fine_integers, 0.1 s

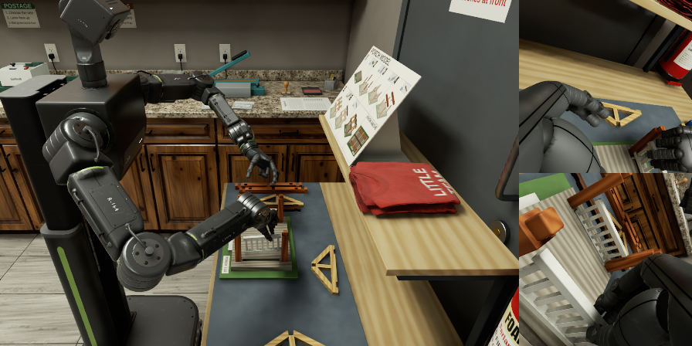R 514 -92 124, 37 2 -93, -2 100 1, 5, tips 12 30 105, 19 47 106, 4 48 105, -8 34 56, -18 33 50. L 491 73 227, -10 -89 -44, -98 1 22, 73, tips 12 4 105, 20 -82 105, 5 -82 105, -8 -34 55, -18 -33 50. Base. Camera 481 -918 812, 0 87 -50, 100 0 0
51389,-9237,12448,-224,27597,199,535,1223,2966,10482,1861,4712,10618,379,4809,10515,-800,3353,5588,-1815,3266,4979,49123,7303,22705,15838,-13904,7508,7311,1248,367,10461,1958,-8205,10527,511,-8203,10546,-816,-3357,5532,-1792,-3272,4988,0,0,0

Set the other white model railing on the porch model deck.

51259,-10523,10666,-257,27872,41,0,1237,4439,9989,1744,3912,10316,396,4251,10264,-807,3365,5524,-1766,3327,5042,47889,12127,22635,15056,-16206,7650,7288,1239,300,10443,1896,-8220,10521,460,-8230,10545,-821,-3366,5483,-1762,-3278,4943,-3,-3,3
